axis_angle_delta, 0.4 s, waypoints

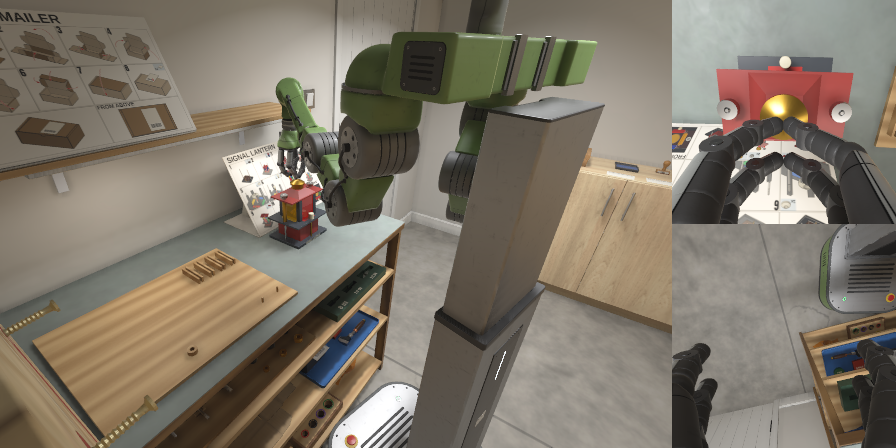R 164 -464 89, 0 0 -100, 0 100 0, 126, tips 18 -74 147, 18 74 147, -18 74 147, -18 -74 147. L 592 36 229, -1 0 -100, -26 97 0, 0, tips 19 6 147, 18 -8 147, -18 -8 147, -18 8 147. Base. Camera -325 650 635, 66 -58 -48, -65 -76 3

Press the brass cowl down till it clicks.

right position: 0.0 0.0 0.0; rotation: -1.00 0.04 0.01 0.1; index: 0.0 0.0 0.0; middle: 0.0 0.0 0.0
left position: 0.0 -0.1 -0.7; rotation: -0.43 -0.66 -0.62 0.8; thumb: 0.0 -1.1 -0.5; index: 0.0 1.5 -0.7; middle: 0.0 1.4 -0.7; ring: 0.0 -1.4 -0.7
base: 0.0 0.0 0.0
